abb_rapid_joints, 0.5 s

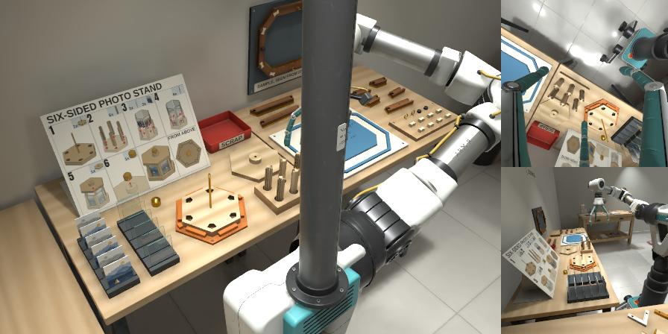R joints 21 108 6 115 -65 100 116, 357 -386 244, 0 0 -100, 0 100 0, 160, tips 0 -86 200, 75 43 200, -75 43 200. Torso joints 251. Camera -220 324 937, 59 -49 -64, -62 -78 3
MoveAbsJ [21.3,108.0,5.7,115.5,-65.4,99.9,116.3], vmax, fine, tool0;
g_MoveTo 160.3;
Set_thumb [0.0,-86.5,199.8];
Set_index [75.0,43.2,199.9];
Set_middle [-75.0,43.2,199.9];
Set_torso [251.0];

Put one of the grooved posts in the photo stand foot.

MoveAbsJ [20.5,108.5,6.1,115.1,-65.2,99.5,116.0], vmax, fine, tool0;
g_MoveTo 121.7;
Set_thumb [0.0,-64.8,199.8];
Set_index [57.2,32.9,199.9];
Set_middle [-57.2,32.9,199.9];
